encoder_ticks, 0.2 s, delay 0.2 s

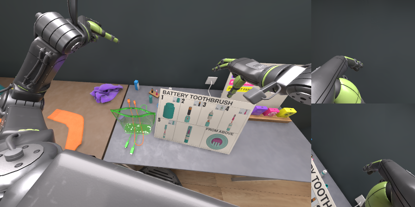R joints 70 58 -49 132 56 -68 34, 475 -144 353, 42 10 -90, 74 53 40, 96, tips 15 -12 123, 23 106 124, 6 106 125, -10 40 66, -22 39 61. L joints 56 63 -22 130 31 -93 112, 515 346 461, 82 -26 -51, -41 -89 -21, 96, tips 15 12 123, 23 -106 124, 6 -106 125, -10 -41 66, -21 -39 60. Torso joints 457. Base. Camera 101 24 619, 59 16 -79, 27 -96 0
2847,2711,1487,3547,2690,1278,2432,96,15,-12,123,23,106,124,6,106,125,-10,40,66,-22,39,61,2682,2769,1801,3525,2397,986,3321,96,15,12,123,23,-106,124,6,-106,125,-10,-41,66,-21,-39,60,457,0,0,2048

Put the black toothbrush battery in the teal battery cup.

2847,2707,1485,3542,2688,1278,2430,96,15,-12,123,23,106,124,6,106,125,-10,40,66,-21,39,60,2681,2768,1799,3520,2395,990,3320,96,15,12,123,23,-106,124,6,-106,125,-10,-41,66,-22,-39,60,457,-32,-7,1943
